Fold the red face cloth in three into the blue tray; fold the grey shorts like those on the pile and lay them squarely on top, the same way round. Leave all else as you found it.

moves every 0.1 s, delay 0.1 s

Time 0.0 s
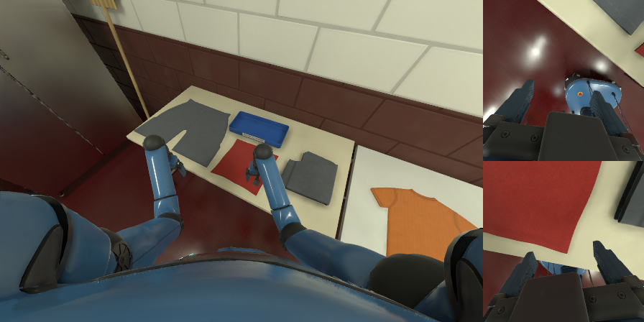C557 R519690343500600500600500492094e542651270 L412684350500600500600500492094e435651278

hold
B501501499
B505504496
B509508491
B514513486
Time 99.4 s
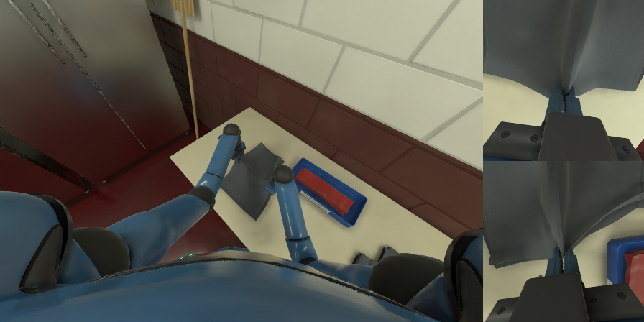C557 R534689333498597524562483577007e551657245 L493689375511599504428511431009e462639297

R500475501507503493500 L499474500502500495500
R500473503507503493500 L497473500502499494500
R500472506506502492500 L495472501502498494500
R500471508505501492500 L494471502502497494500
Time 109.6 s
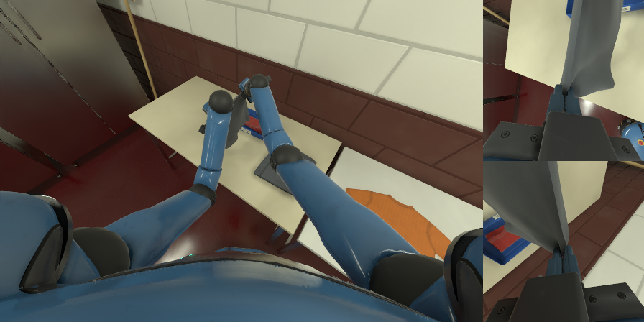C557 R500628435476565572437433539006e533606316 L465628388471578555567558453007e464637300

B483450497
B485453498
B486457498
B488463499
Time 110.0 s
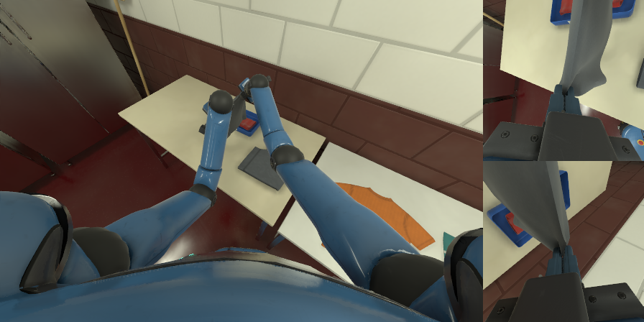C557 R500627436476565572437433539006e530606318 L465627388471578556566558453007e461637302

B490469499
B493477499
B495485499
B498493500
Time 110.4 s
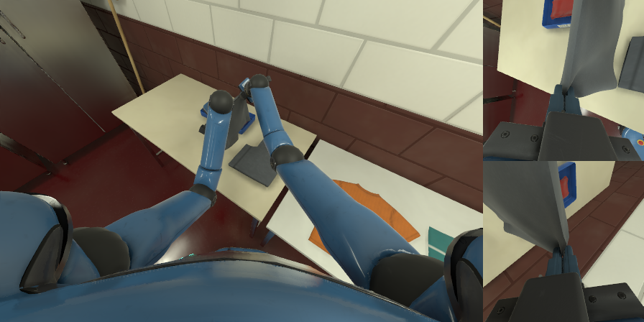C557 R500628436476565572437433539006e531606318 L465627388471578556566558453007e462637301

hold
hold
hold
hold
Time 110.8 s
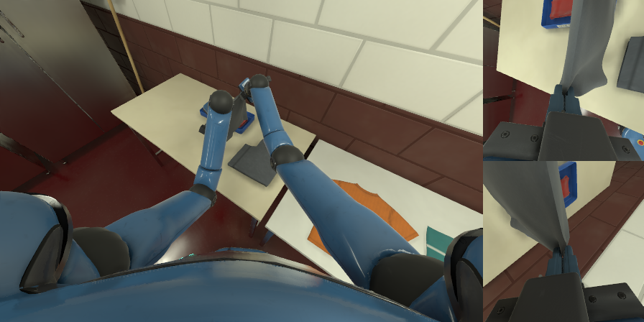C557 R500628435476565572437433539006e534606317 L465628388471578555567558453007e464637300

hold
hold
R500499499 L500499499
hold
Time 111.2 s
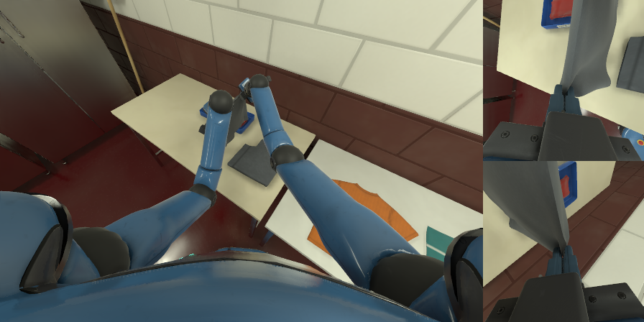C557 R500628436476565572437433539006e532606317 L465628388471578555566558453007e463637300

hold
hold
hold
hold
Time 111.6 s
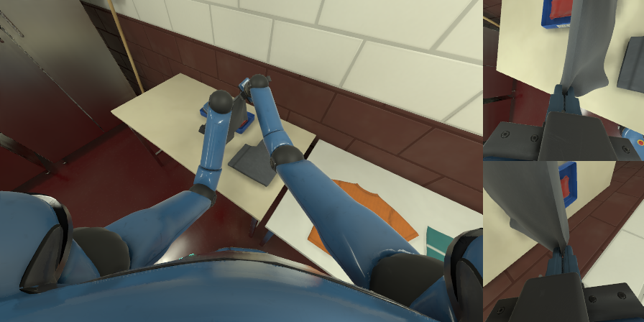C557 R500628435476565572437433539006e533606317 L465628388471578555567558453007e464637300

hold
hold
hold
hold
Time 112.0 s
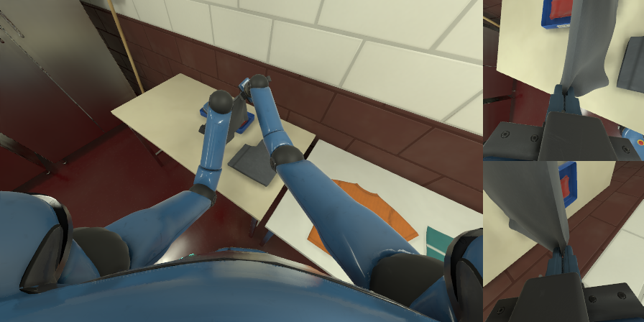C557 R500628435476565572437433539006e533606317 L465628388471578555567558453007e463637300

hold
hold
hold
hold
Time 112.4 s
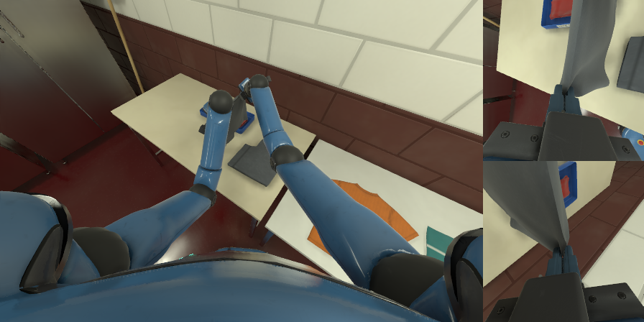C557 R500628435476565572437433539006e533606317 L465628388471578555567558453007e463637300

hold
hold
hold
hold
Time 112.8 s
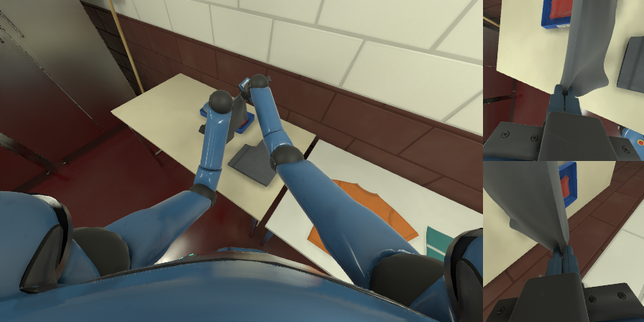C557 R500628435476565572437433539006e533606317 L465628388471578555567558453007e464637300

hold
hold
hold
hold
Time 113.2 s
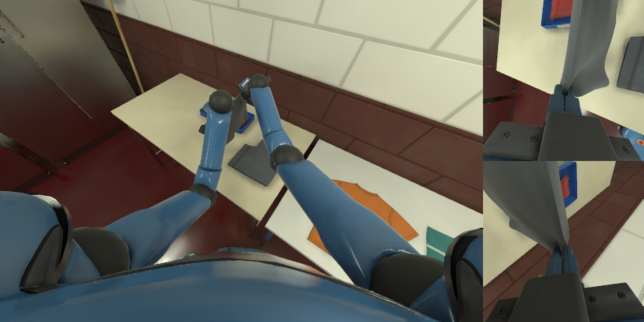C557 R500628435476565572437433539006e533606317 L465628388471578555567558453007e463637300

hold
hold
hold
hold
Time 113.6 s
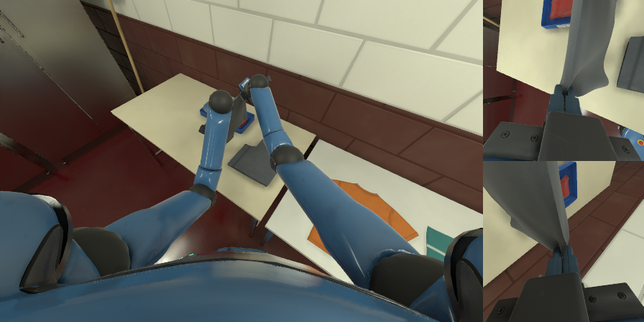C557 R500628435476565572437433539006e533606317 L465628388471578555567558453007e464637300

hold
hold
hold
hold
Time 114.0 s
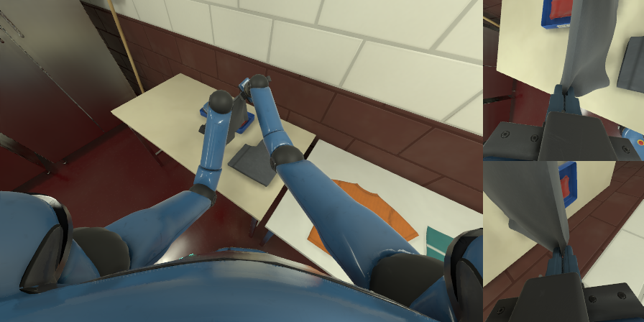C557 R500628435476565572437433539006e533606317 L465628388471578555567558453007e463637300

hold
hold
hold
hold
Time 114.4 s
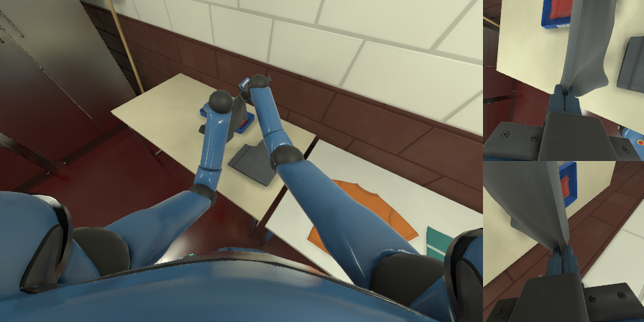C557 R500628435476565572437433539006e533606317 L465628388471578555567558453007e464637300

hold
hold
hold
R499506502503501502500 L500506500499499501500
